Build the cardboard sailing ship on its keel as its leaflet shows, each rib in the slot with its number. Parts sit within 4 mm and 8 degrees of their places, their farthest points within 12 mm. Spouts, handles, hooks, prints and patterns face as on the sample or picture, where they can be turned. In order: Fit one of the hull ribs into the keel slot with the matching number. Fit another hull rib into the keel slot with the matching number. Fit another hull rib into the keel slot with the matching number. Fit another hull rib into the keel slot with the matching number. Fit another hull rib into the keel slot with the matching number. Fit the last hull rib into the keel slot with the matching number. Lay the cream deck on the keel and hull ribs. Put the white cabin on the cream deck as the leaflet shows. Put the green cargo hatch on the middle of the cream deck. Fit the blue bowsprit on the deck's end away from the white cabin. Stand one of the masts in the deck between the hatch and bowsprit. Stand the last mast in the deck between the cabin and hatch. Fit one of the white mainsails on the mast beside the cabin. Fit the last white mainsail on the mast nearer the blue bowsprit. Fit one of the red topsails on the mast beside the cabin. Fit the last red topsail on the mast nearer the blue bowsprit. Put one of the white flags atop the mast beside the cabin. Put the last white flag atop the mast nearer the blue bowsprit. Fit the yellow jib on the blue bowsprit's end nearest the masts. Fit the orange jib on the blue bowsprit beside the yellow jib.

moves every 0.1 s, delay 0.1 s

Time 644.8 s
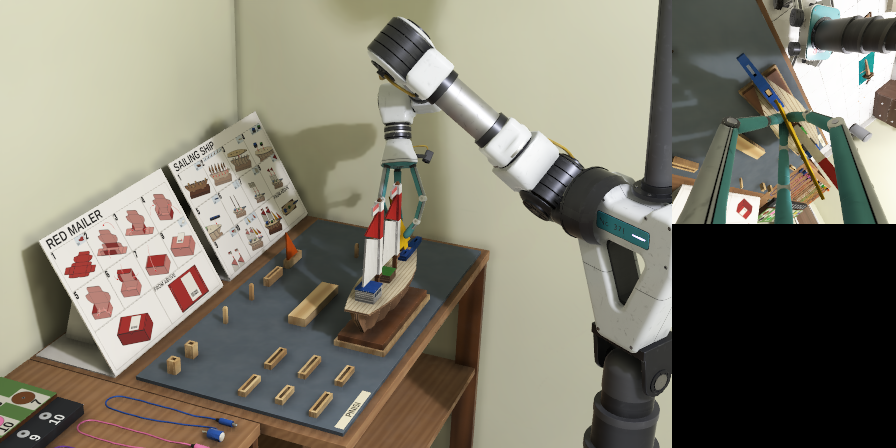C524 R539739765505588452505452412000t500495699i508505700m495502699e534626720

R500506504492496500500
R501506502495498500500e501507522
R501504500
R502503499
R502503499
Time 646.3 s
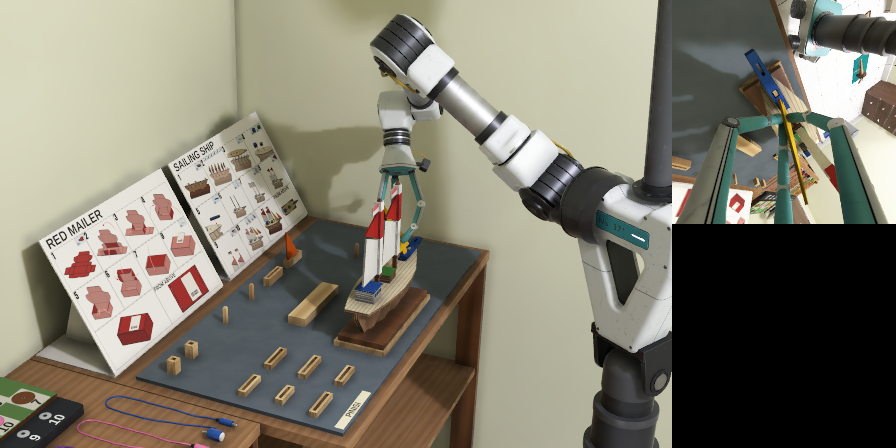C524 R538743766501585447512448416000t500495699i507506699m495502699e535627728

R511500496505500512500t500513495i485488493m517493493
R510501496504500510500t500514494i483486492m519491492
Rt500516493i481485490m521490490
Rm520489491
Rt500515494i481484490
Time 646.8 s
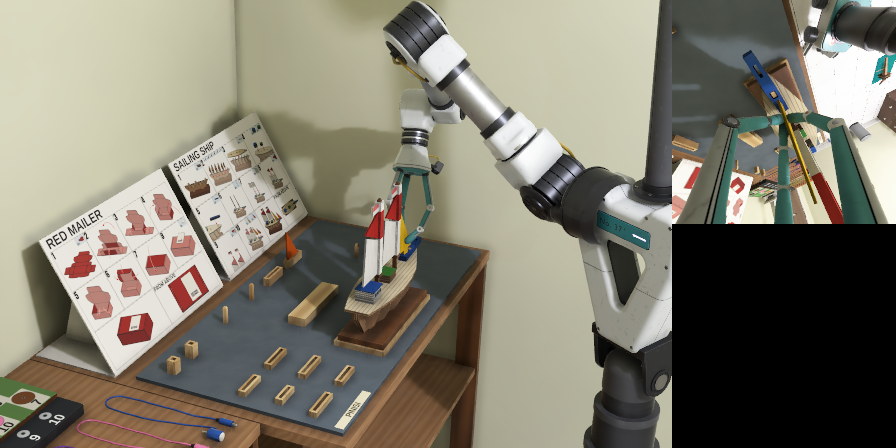C524 R540743765488587452519455413000t500496698i507506699m495502699e541621727

R502502499
hold
hold
R502499499
R502497499
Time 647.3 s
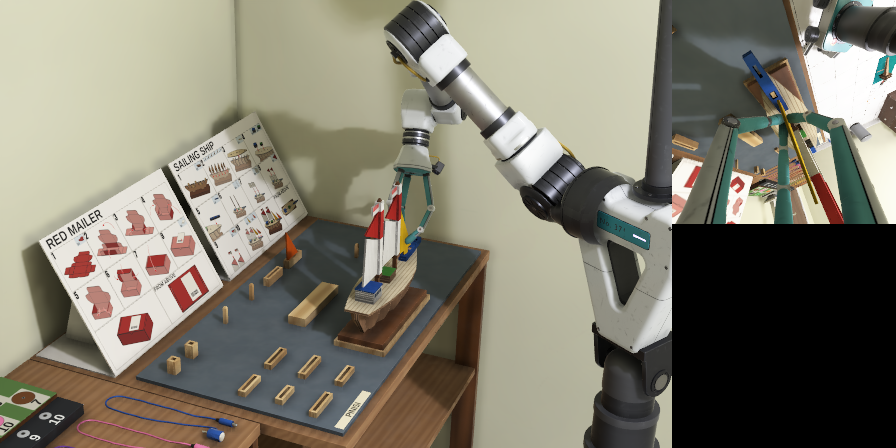C524 R540743765488587453519455413000t500496698i506506699m495502699e541621727

R501495499499500497500i482483491
R501493500498500494500
R498494501496500490500t500511496i488488494m513494494
R496497502494500487500i487488494
R494500503493500486500
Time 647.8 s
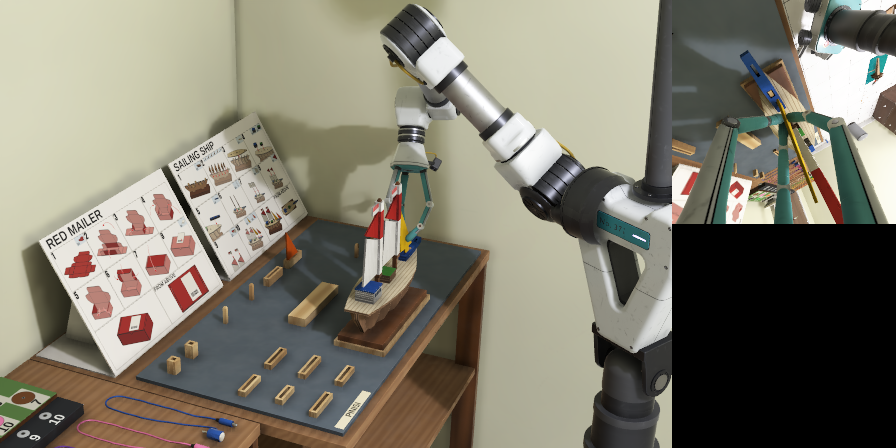C524 R540741765494587450516452414000t500495699i507505699m495502699e539622726

R494501504494500486500
R496500502496500490500
hold
hold
hold
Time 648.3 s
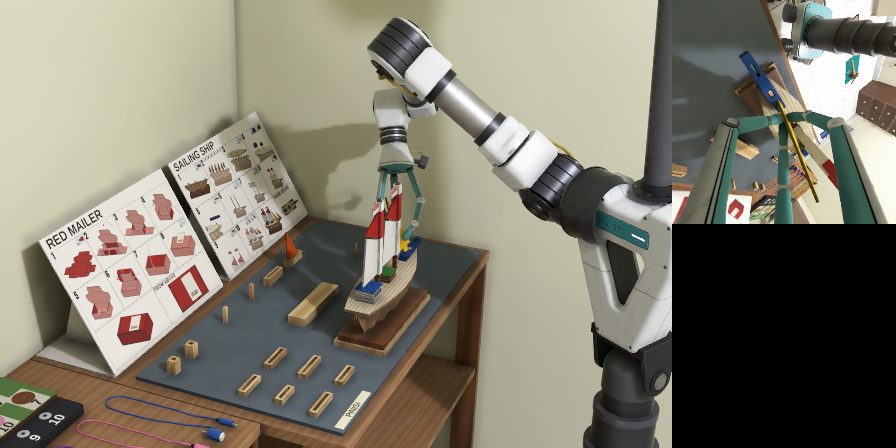C524 R539741765507583445508444417000t500495699i507505700m495502699e534628728

R502499500
hold
R502500500500498502500
R502500500500494505500
R503501499500493506500
R502502500
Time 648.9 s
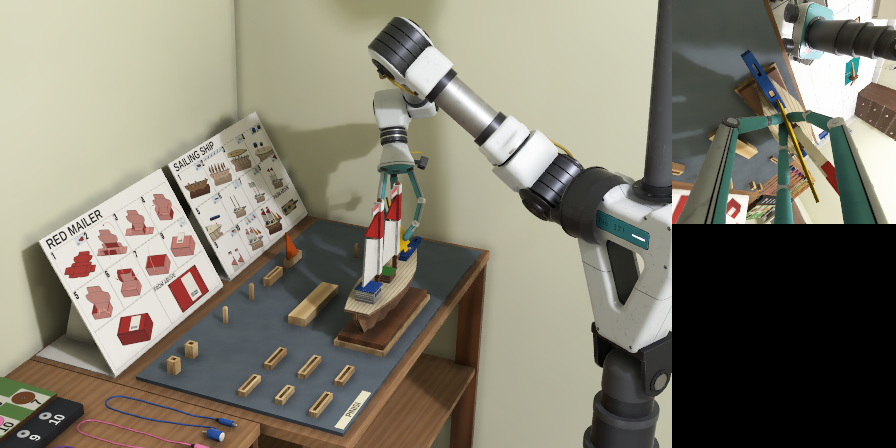C524 R539742765507583445512444418000t500495699i507505700m495502699e535628729

R502502500
R501502500
R501502500
R500501500
R499501500500500501500
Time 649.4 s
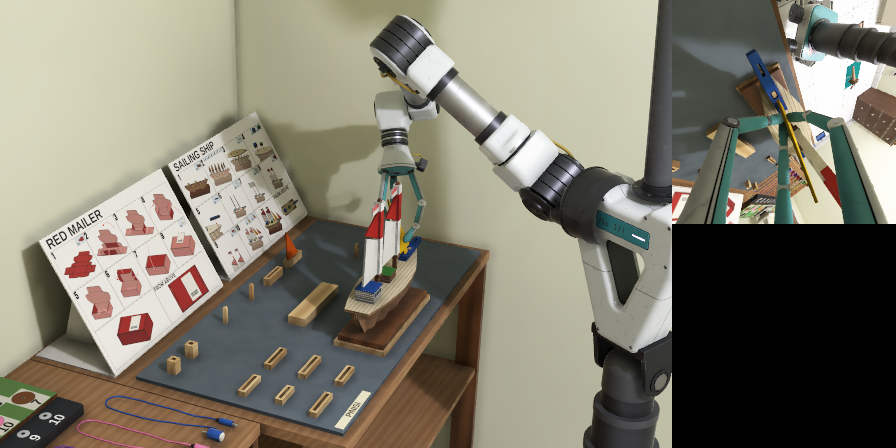C524 R539743766506583445516445418000t500495699i507506700m495502699e535628730

R498500501501500502500t500513495i485486492m516492493
R500500500502500505500t500514494i483485491m518491492
R503499499504500509500t500516493i481484490m520490490
R507499497505500512500t500513494i484486492m517492492
R510499496505500513500t500511496i488487494m514494494
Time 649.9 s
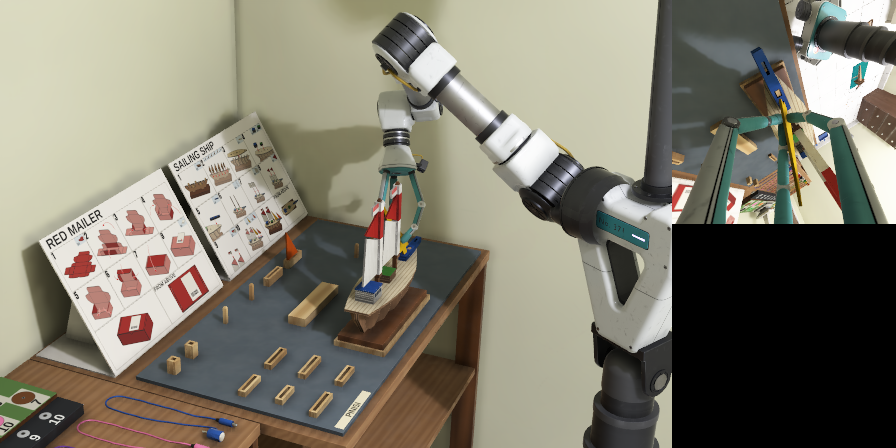C524 R538743766501585447520448417000t500496699i506506699m495501699e536626729

R510500496505500513500i487487494m515493494
R510501496505500511500t500513495i485485492m517492492
R509502497504500508500t500515494i483484491m519491491
Rt500516494i482483491m520490491
hold
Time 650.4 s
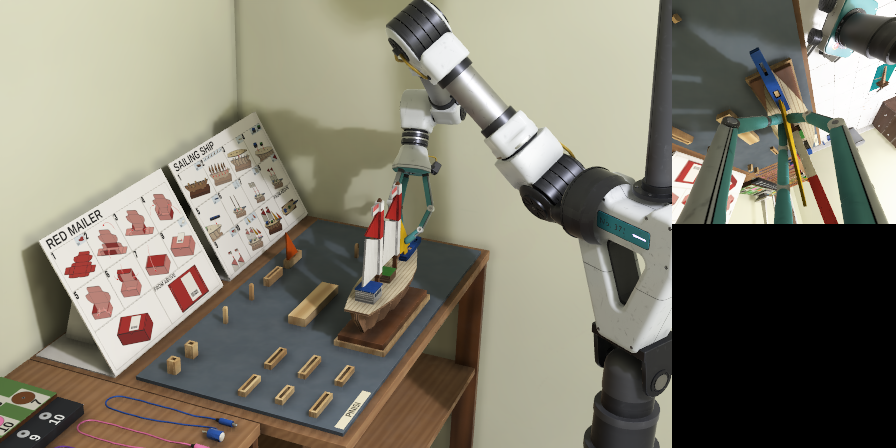C524 R540743765488587453527457414000t500496698i506506699m495501699e542620728

Ri483483491
hold
hold
R502500499
R503498499
R502495499499500497500
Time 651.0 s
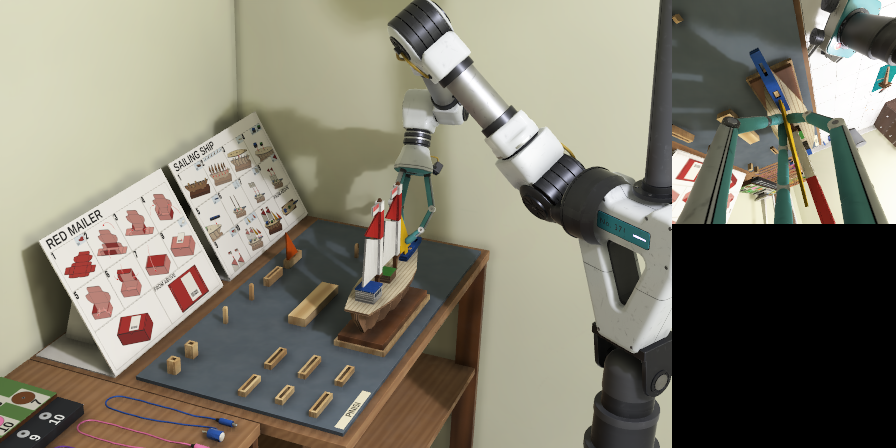C524 R540743765487587453528458414000t500496699i506506699m495501699e543619728

R501494500498500494500
R498495501496500490500
R495497502494500487500t500511496i488487494m514494494
R494499503493500485500
R494500503494500486500
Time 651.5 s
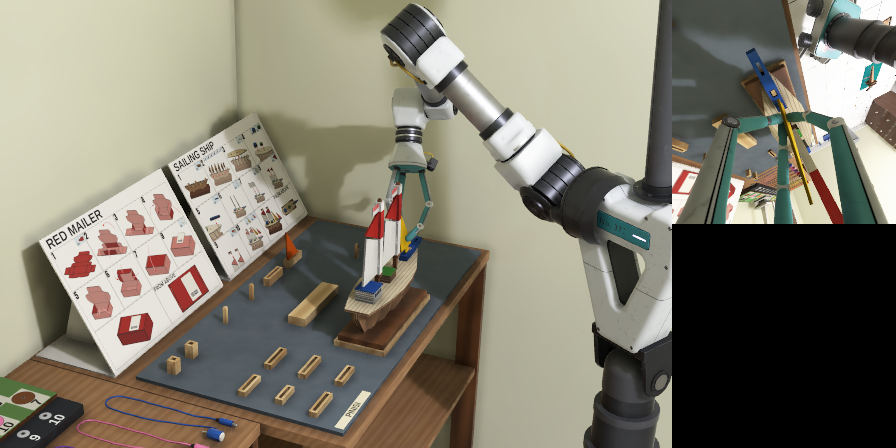C524 R540741765497586449522451416000t500495699i507505699m495501699e540622727

R497500502496500490500i487488494
hold
hold
R502499499
hold
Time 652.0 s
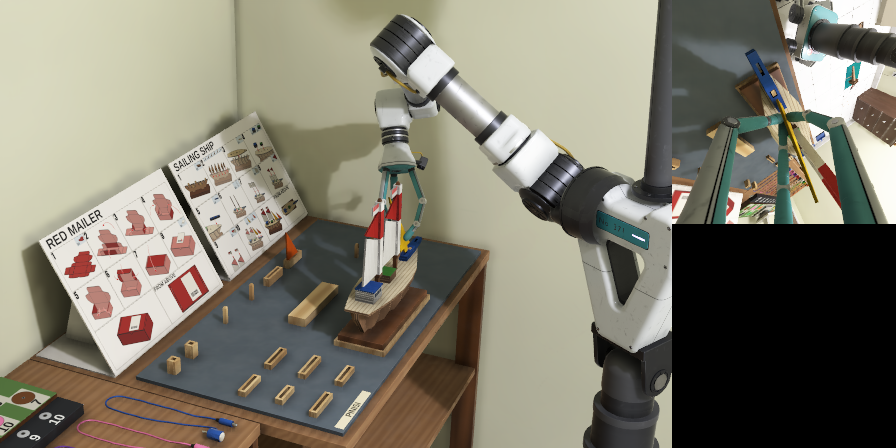C524 R539741766506583445517445418000t500495699i508505700m495501699e535627729

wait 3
R502499499500500501500
R502500499
R502501499
R501502499
R501502500
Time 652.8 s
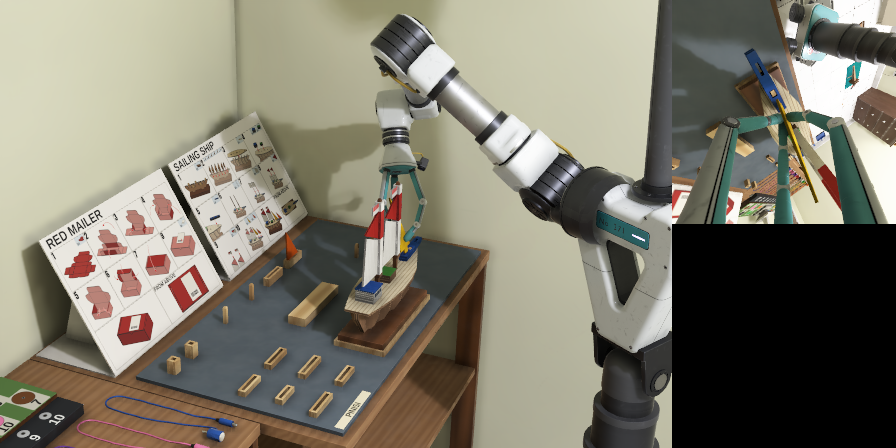C524 R539742765506583445517445418000t500495699i508505700m495501699e536627729

R500501500
R499500501
R498500501501500502500
R499500501502500504500
R502499499503500507500e508492504
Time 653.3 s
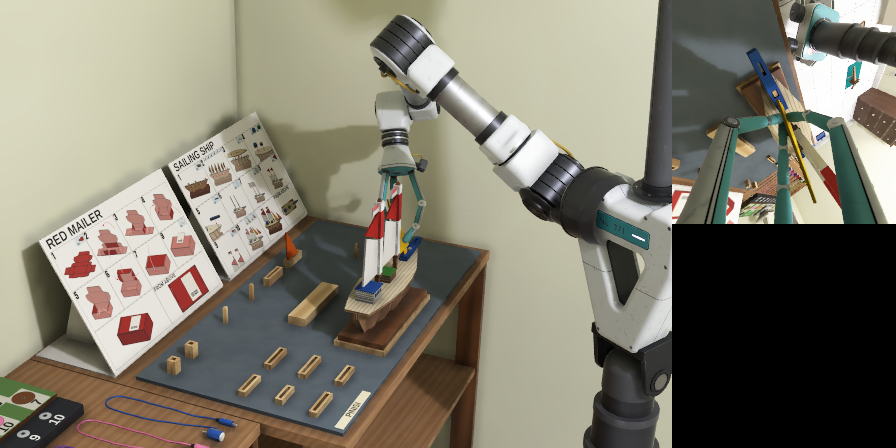C524 R539743766505583445517445418000t500495699i508505699m495501699e535628729

R505499498504500510500
R508499497505500513500
R510499497506500514500
R510500496505500512500e510490500
R509500496504500510500e504496499
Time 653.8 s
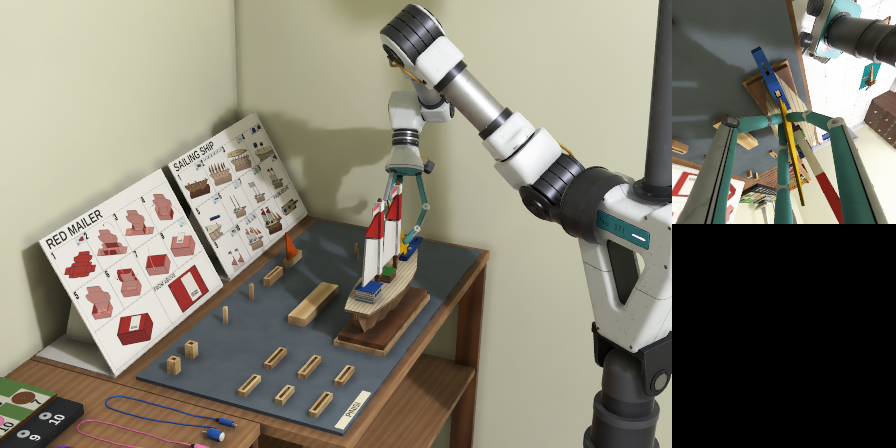C524 R539743765494586450524453415000t500495699i507505699m495501699e540622729

R506500497503500506500
hold
hold
hold
hold
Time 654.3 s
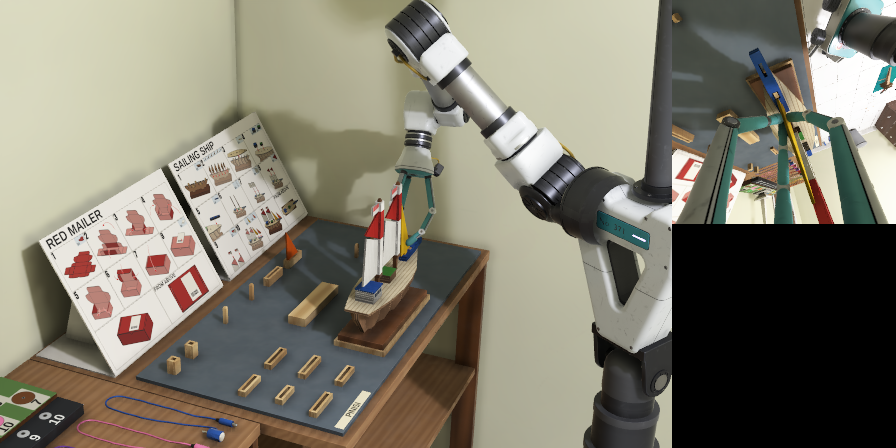C524 R540743765486587454528459413000t500495699i508505699m495501699e542620727

R502501499t500514495i485486493m516492493
R502503499t500514494i484486492m517492492
R502504499
R502504500
R502504500
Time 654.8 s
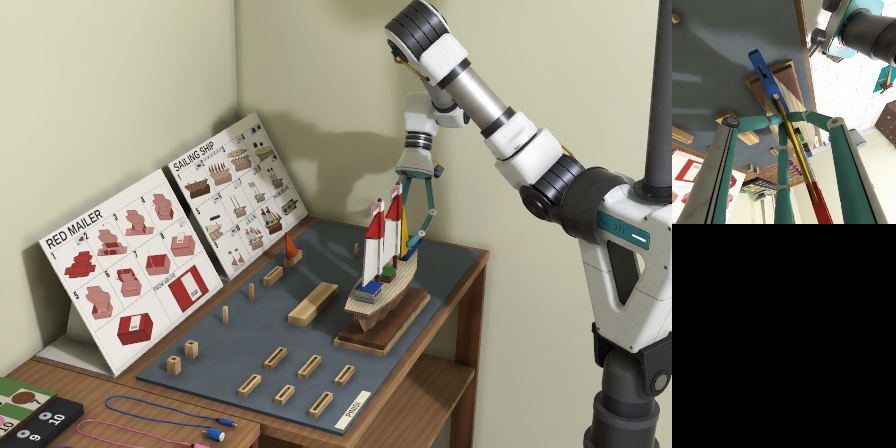C524 R541744764486587454528458413000t500495699i508505699m495501699e542620728

R502503500
Rt500516494i481484491m519490491
Rt500517493i479482489m522488489
Rt500519492i477481488m524487488
hold
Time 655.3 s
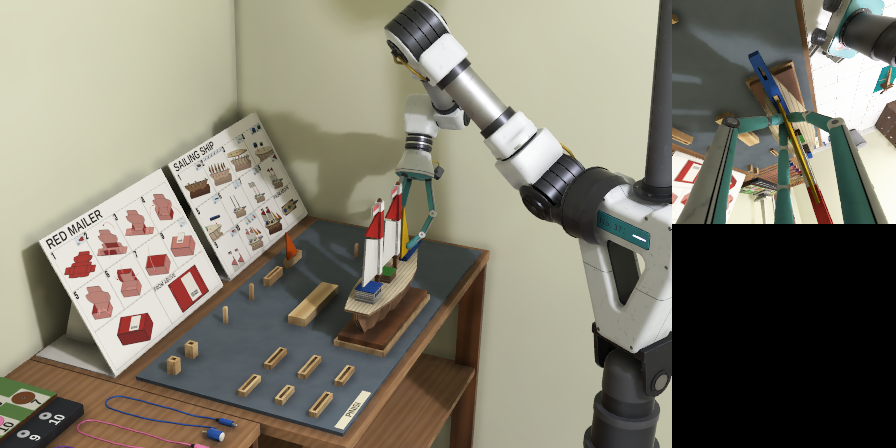C524 R541745765486587453528458414000t500496698i507505699m495502699e541621729

hold
R501500500
R501498500t500514494i482485491m518490491
Rt500505498i494495497m506497497
Rt500499500i500501500m499500500
R502499499t500499500i501501500m499501500
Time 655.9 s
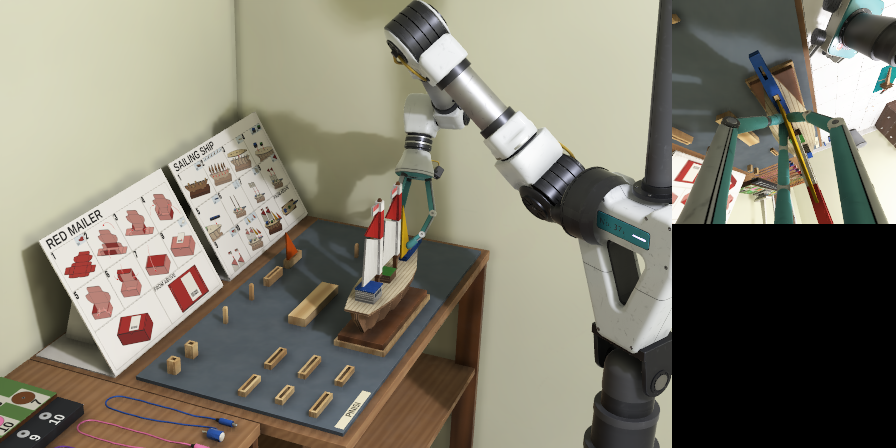C524 R541745765486587453528458413001t500495698i508506700m495502699e541621728

Rt500498500i501500500m499501500
Rt500498500i502500500m499501500
Rt500494500i504502500m495503500
Rt500493500i505501499m495504500
Rt500495501i502500500
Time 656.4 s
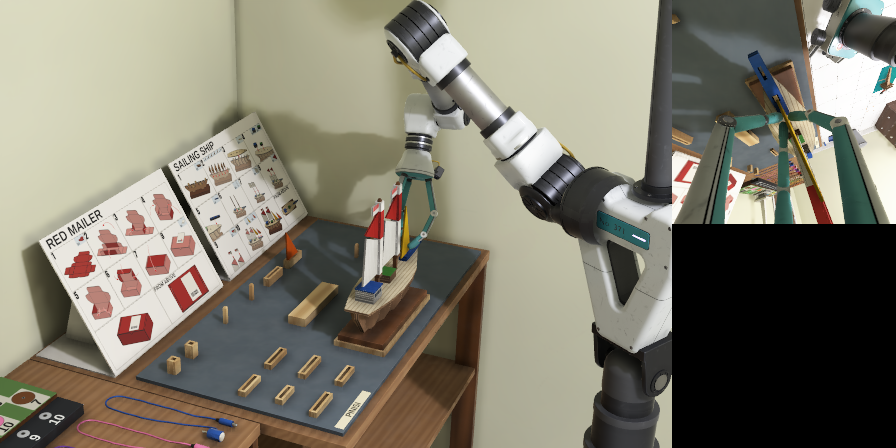C524 R541745764486587454528458413011t500490699i512508700m490505699e541621728

Rt500497501m498502501
R501497500
R501488500
R501476500t500497500i502501500m498501500
R498458502t500496500i503501500m497502500
R493445505501500500500t500497500
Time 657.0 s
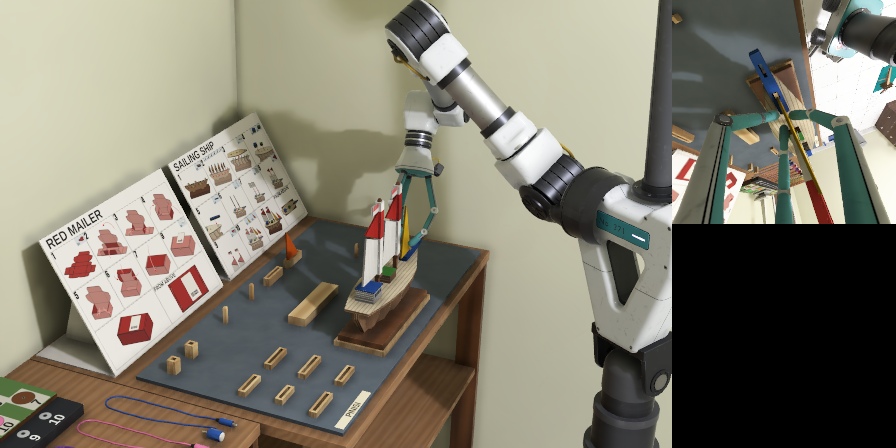C524 R541742765486588454528459413018t500484700i513508700m487507700e542620727

R480445513502502499500
R466454522504503499500
R453471530505503498500
R444485535505504498500
R440494537506504497500
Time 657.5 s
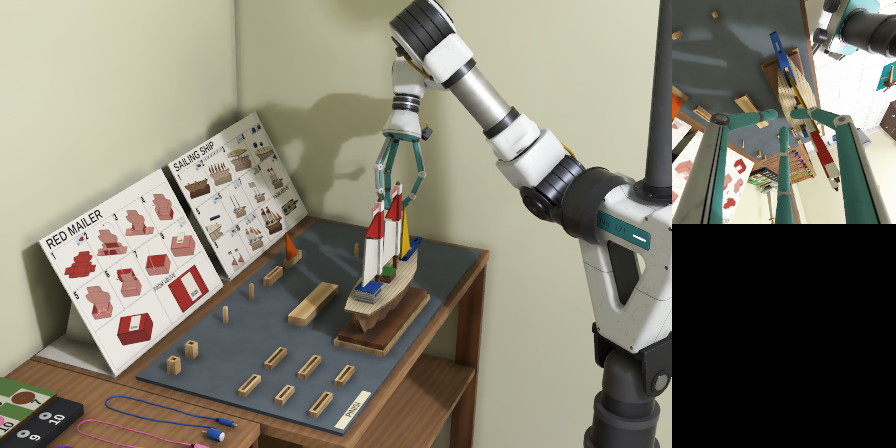C524 R531724771486590458525462411024t500482700i516509700m484509700e542617719

R439497538506505498500e481525521
R439498538507505498500e482526523
R440499537507505498500
R440501537507505499500
R441506536507504499500
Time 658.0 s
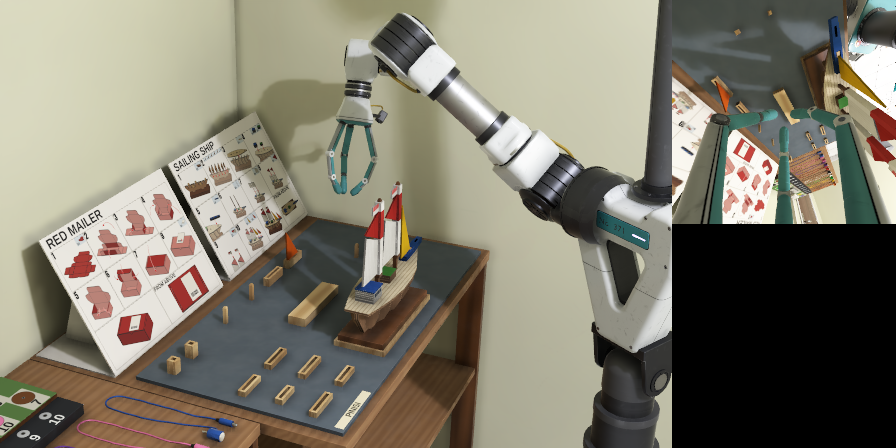C524 R506723788489593466518469407024t500482700i516509700m484509700e535627725

R444517535507504499500
R449530532506504499500
R457544527506504499500
R467554521
R480561513503502500500
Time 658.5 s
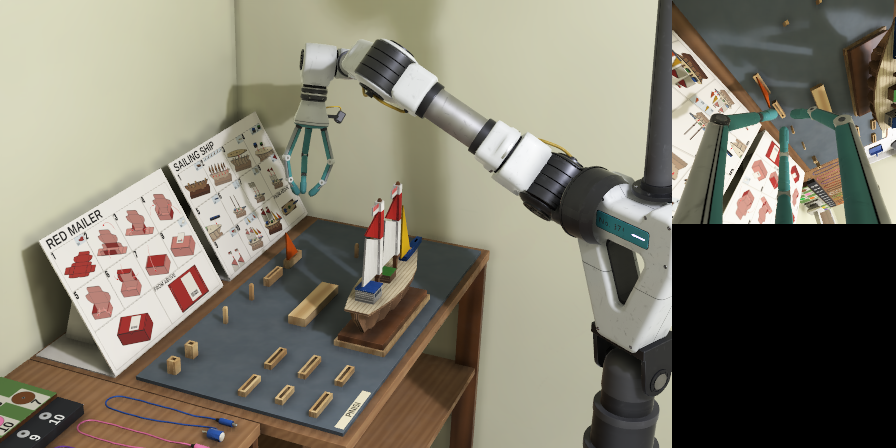C524 R484732802490596475512476404024t500482700i516509700m484509700e528642737

R490563507
R497553502
R500539500
R502522499
hold
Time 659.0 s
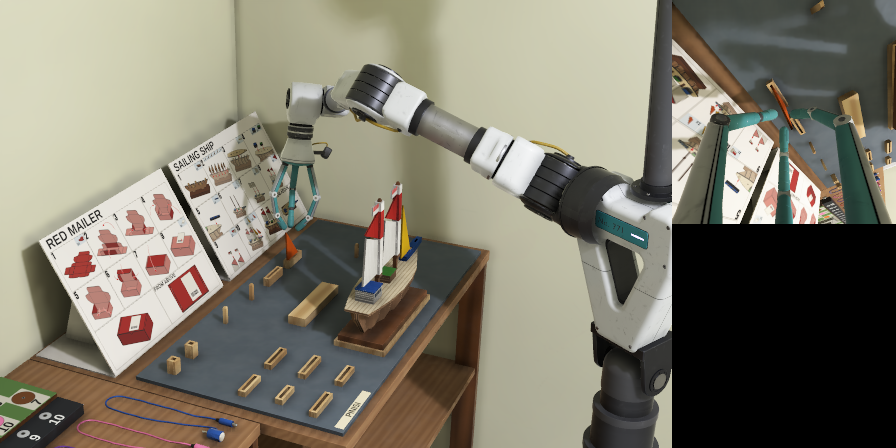C524 R478755806491597477511478403024t500482700i516509700m484509700e525655743

hold
hold
hold
R501504499503500499500
R500510498505499498500
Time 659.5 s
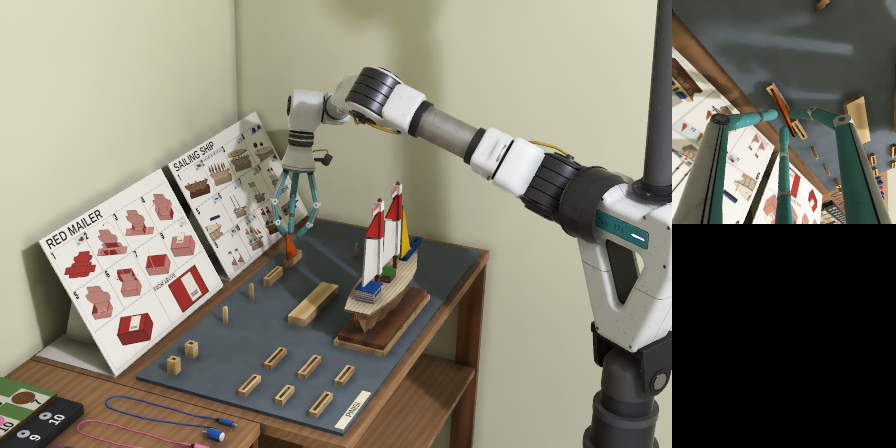C524 R478758806490597478511479403024t500482700i516509700m484509700e524655743

R499518497506499498500
R500524498506499498500
R501524499
R501520499t500503500i498499500m503498500
R501514499t500504499i494497498m506497498
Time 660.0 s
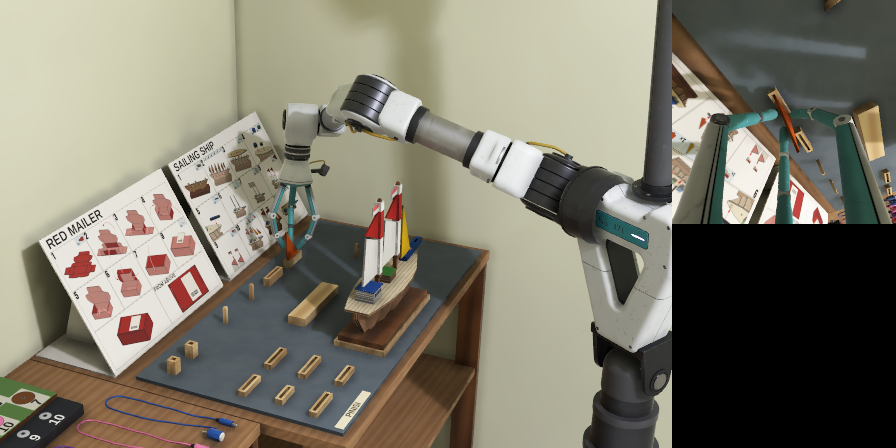C524 R477766806493599484511485402024t500482700i516509700m484509700e522658740

R501509499t500502500i498499500m502499500
hold
R502501499
hold
R502499499t500503500i497498500m503498500
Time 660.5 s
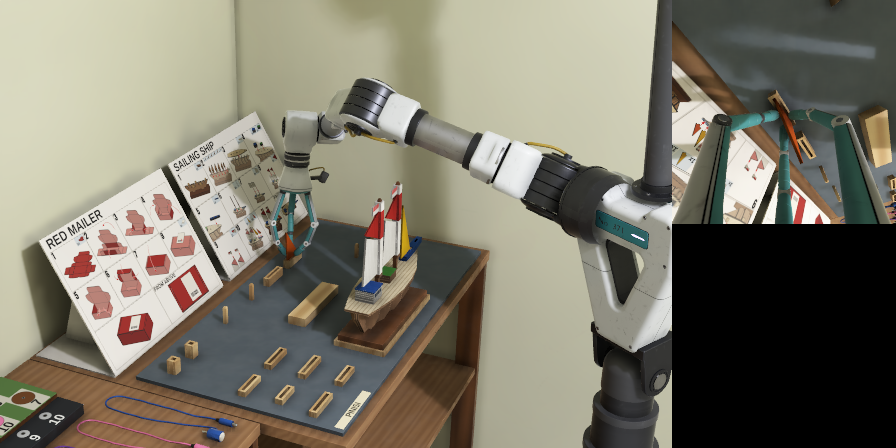C524 R477770806493599485511485402018t500484700i513508700m487508700e521660740

Rt500505500i495497500m505497500
Rt500505500
Rt500505500i495497500m505497500
Rt500505500i495497500m505497500
Rt500505500i499500500m501500500
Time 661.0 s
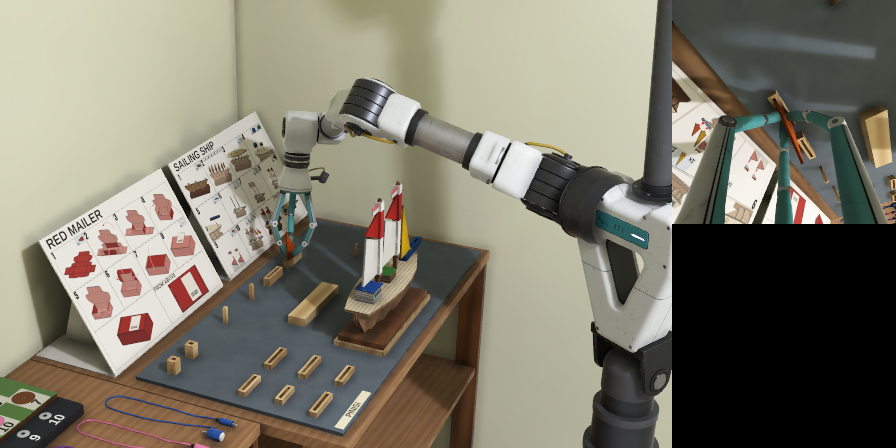C524 R477770806493599485511485402006t500490700i509505700m492504700e521660740

Rt500506500i500500499
Rt500506497i489494495m509495496
Rt500511495i482489493m516491493
Rt500508496i485491494m513493495
R502497499t500510496i484490493m514493494
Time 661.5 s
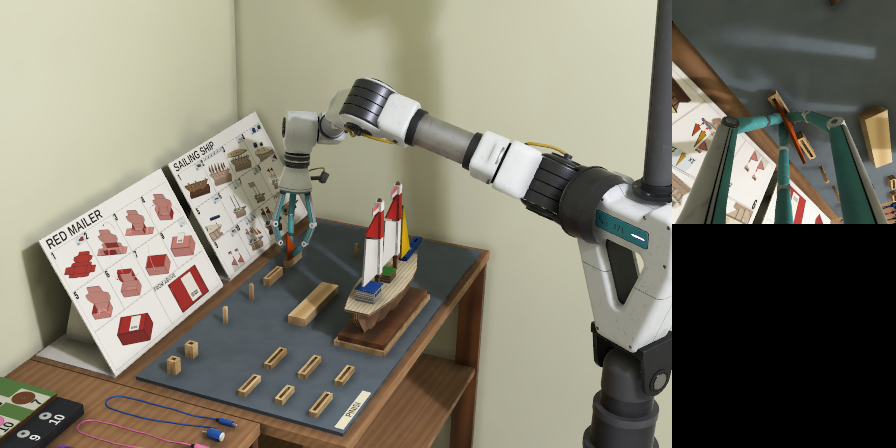C524 R477770806493599485511485402001t500494699i508505700m495502699e521660740

R502488499t500511496i483490493m514493494
R502475499i482490492
R504456498t500511495m515492493
R509442497i482489492m516492493
R520436492499500499500i482488492e508470490
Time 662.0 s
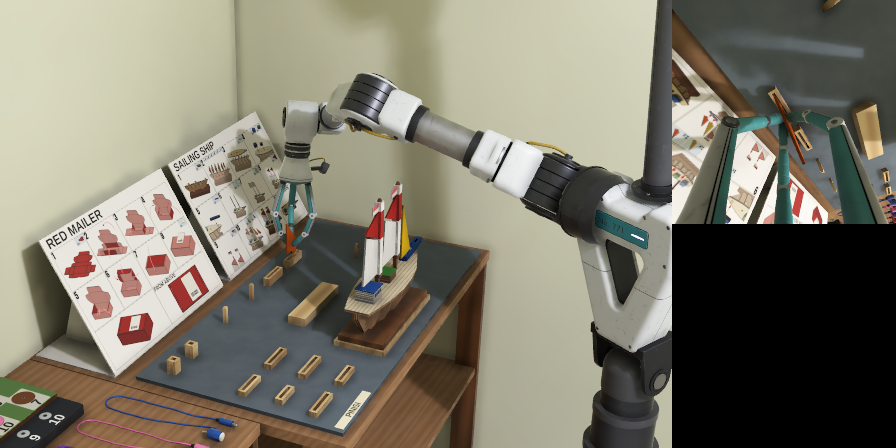C524 R477761806493599485511485402000t500495699i507505700m495502699e522657739

R532438488498500497500i481488491
R547451483496500496500t500512495m517492492
R557465479496499495500t500513495i480487491m518491492
R565480477495499494500t500515494i478486489m520490490
R568490475495499494500
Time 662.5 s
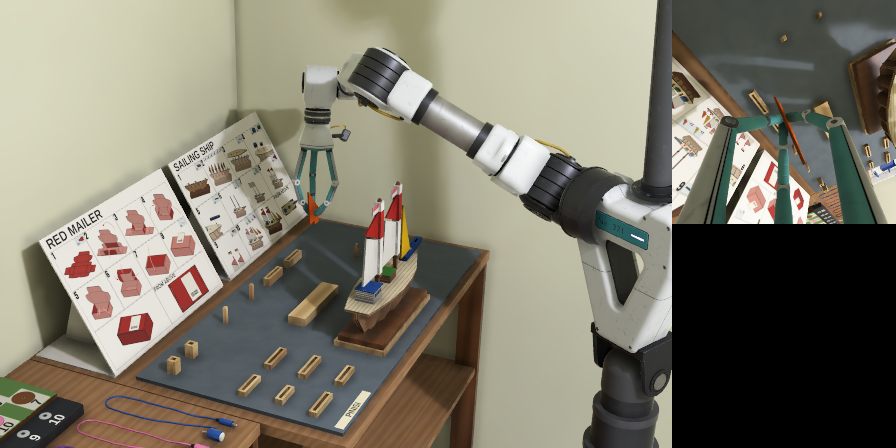C524 R493741800497598481511482402000t500494698i507505700m495501699e525643730

R570496474495500494500
R570499474495500494500
R571499474495499493500
R570500474495499493500
R569499475495499493500e506490496
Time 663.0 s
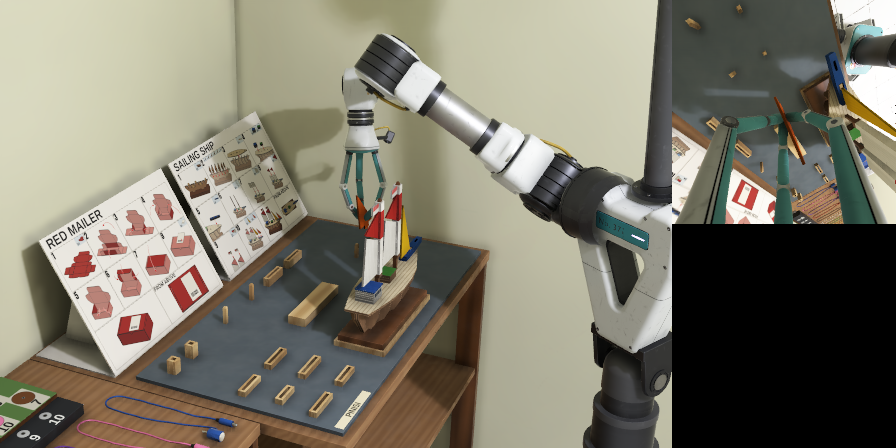C524 R521740789504597475509475404000t500494698i507505700m495501699e528634722

R566500476495499494500
R555499480496499495500
R541499485497500496500
R524499491
hold
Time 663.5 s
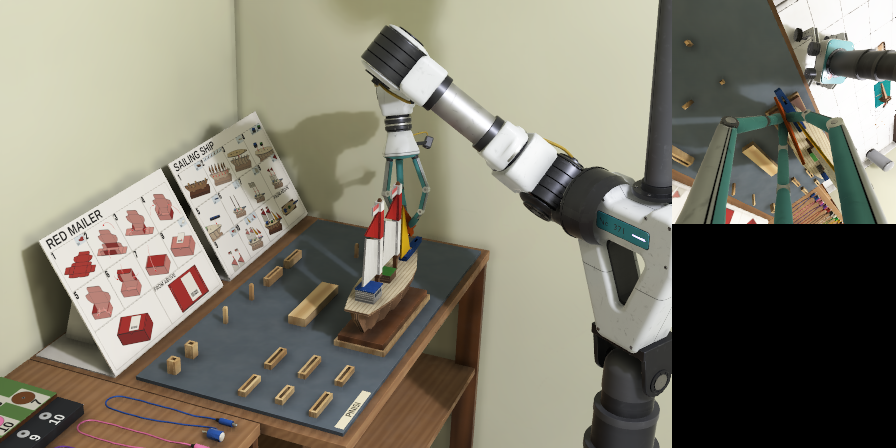C524 R544740780511595470508469405000t500494698i507505700m495501699e531630719

hold
hold
hold
R501499501496497499500t500514495i478485489
R501500502492494498500
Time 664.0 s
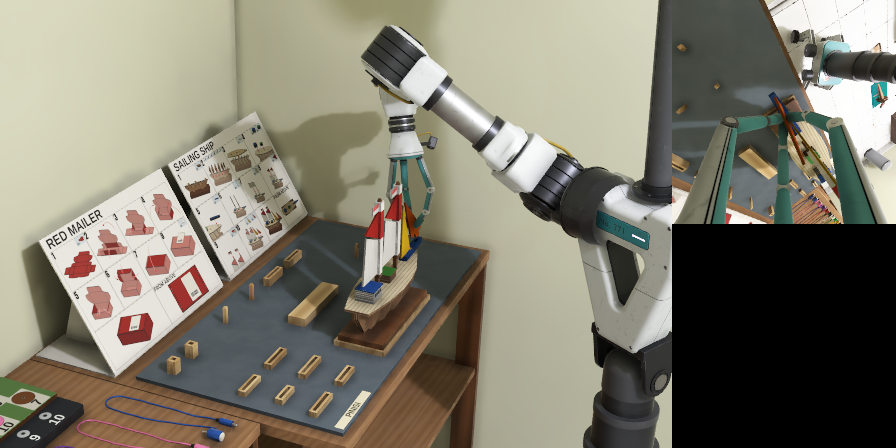C524 R546740780512594469508468406000t500494698i507505700m495501699e531630719

R501502503491494498500
R501504503492495499500
R501504501495497499500
R501503500
R501503499
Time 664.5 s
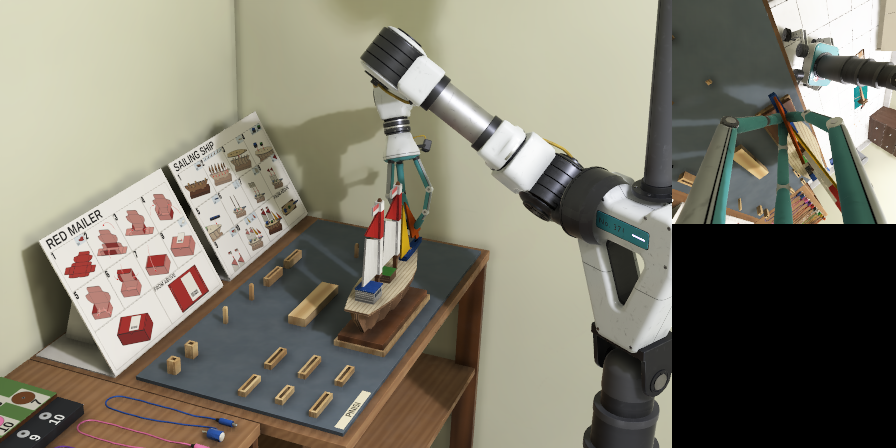C524 R546741780517590461513458410000t500494699i507504700m495501699e531632726

R501503500
R501502500
R501502500
R500501500
R499500500500500501500
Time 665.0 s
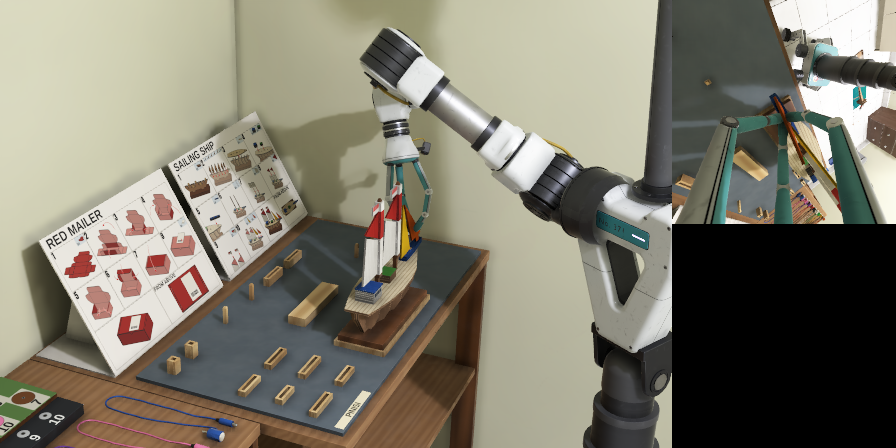C524 R546743780517590460513458410000t500494699i507504700m495501699e531633727

R499500501501500502500
R499500501501500504500t500515494i477485489
R502499499503500507500
R505499498504500510500
R509499497505500512500
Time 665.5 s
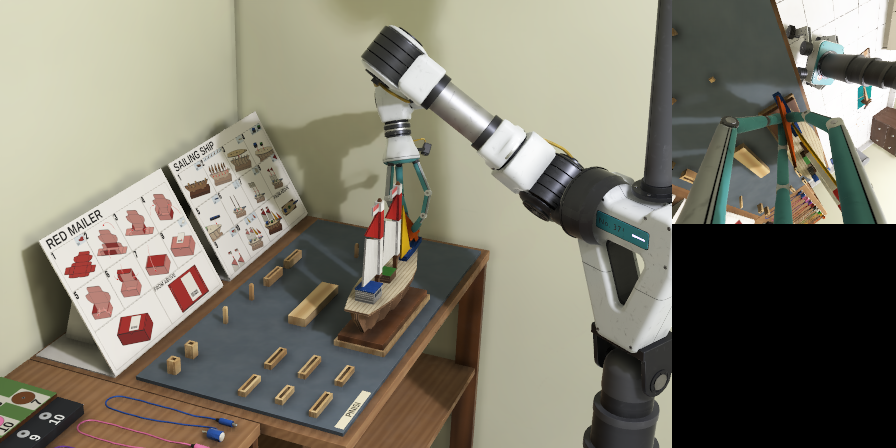C524 R545743781512592462516460410000t500494699i506505700m495500699e531632727

R510499496506500513500
R511500496505500512500
R510501496504500510500
R508502497503500506500i479484489
hold
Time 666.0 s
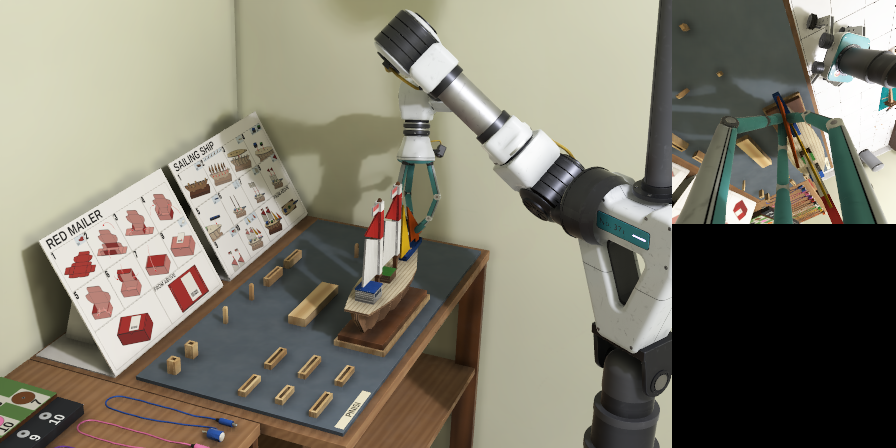C524 R547743780497595468521469407000t500495698i506505700m495500699e537624725

hold
hold
Ri479483489
hold
R503501500
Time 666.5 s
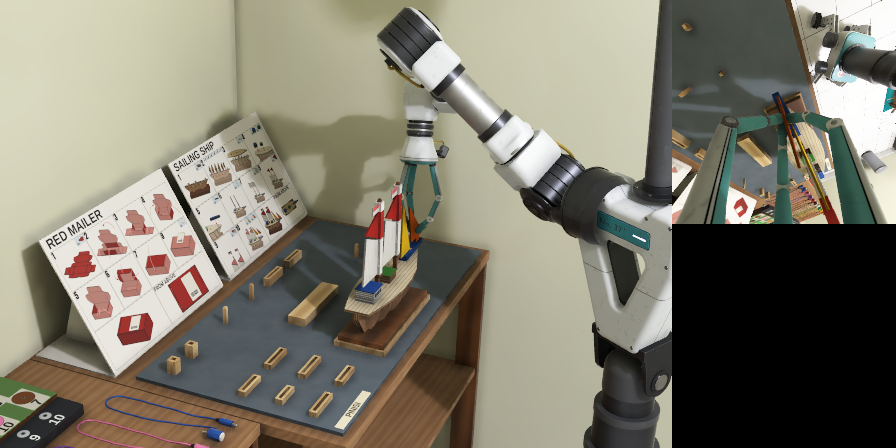C524 R547743780496595469522471407000t500495698i506505699m495500699e538623725

R503498500
R503496500499500499500
R502494500498500496500
R499494500497500492500i479483489
R496496501495500488500
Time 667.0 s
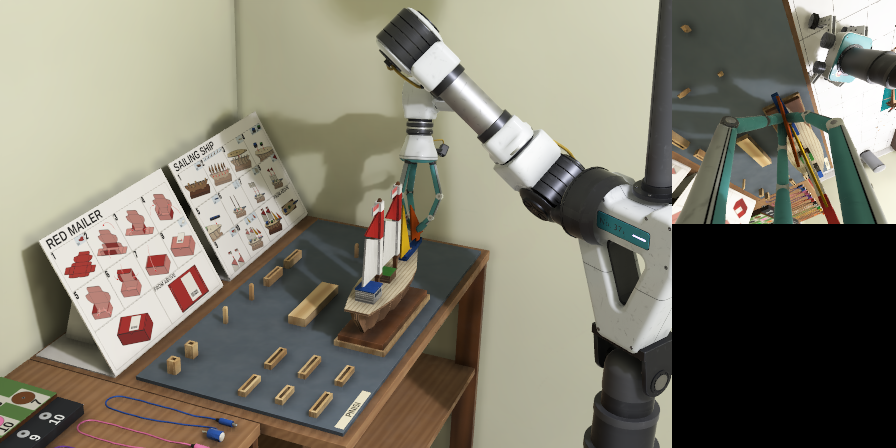C524 R547742780498595468521469407000t500494698i506505699m495500699e538623725

R494498503494500486500
R494500503493500485500
R495500503495500488500
R498500501
hold
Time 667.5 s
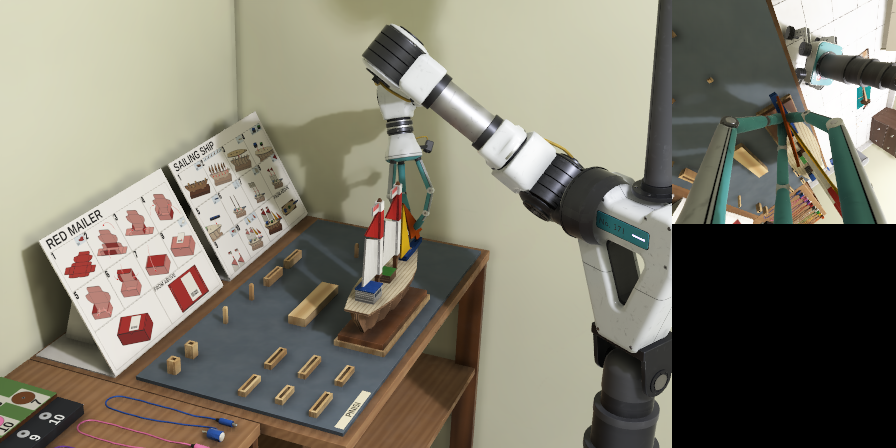C524 R546741780515591461515459410000t500494698i506505700m495500699e532631726

R502499499499500499500
hold
hold
R501499500500498502500
R502499500499495505500
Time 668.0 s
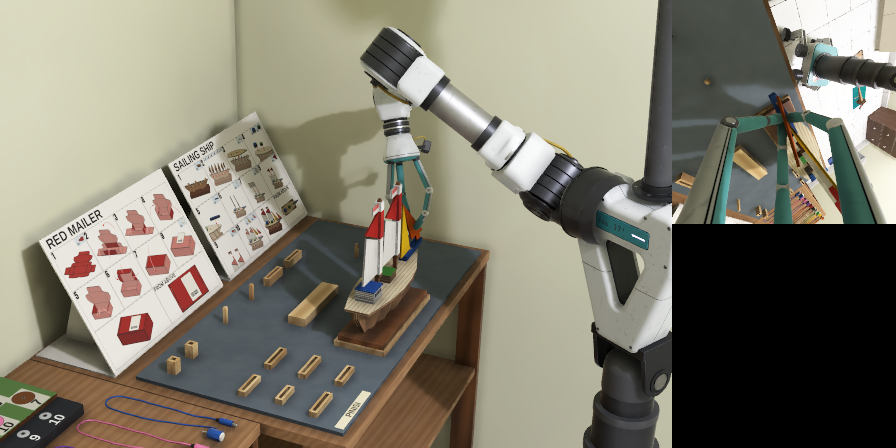C524 R546742780517590460514458410000t500494698i506505700m495500699e531632727

R502499500499493506500
R502499499499493506500
R502500499499495505500
R502501499
R502502500
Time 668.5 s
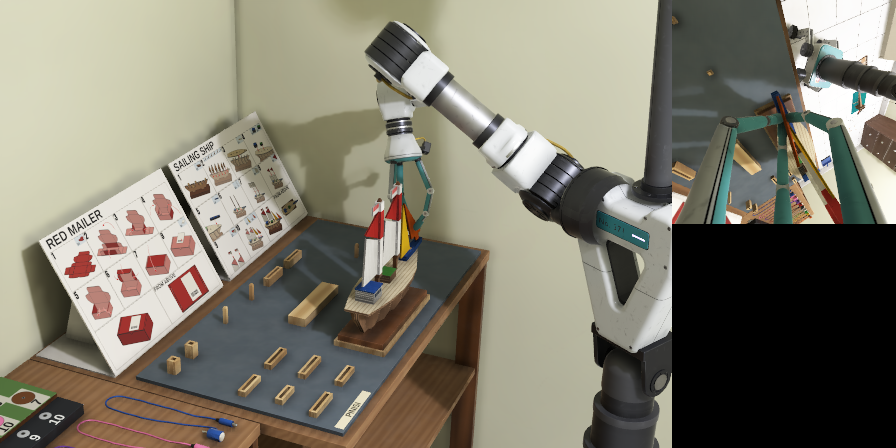C524 R546742780513591460524458412000t500494698i506505700m495500699e533630728

R501502500
R500501500
R499500500
R499500501501500501500
R499500501502500503500
